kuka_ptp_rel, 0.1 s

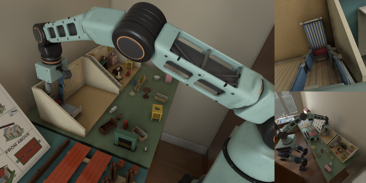R joints -29 65 -31 51 32 66 -18, 693 198 74, 8 3 -100, -36 93 0, 43. Torso joints 320. Base. Camera 103 436 557, 50 -65 -58, -74 -66 10

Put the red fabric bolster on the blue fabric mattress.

PTP_REL {A1 -0.12, A2 -0.17, A3 0.04, A4 0.55, A5 0.06, A6 -0.57, A7 -0.16}
GRIP(54.1)
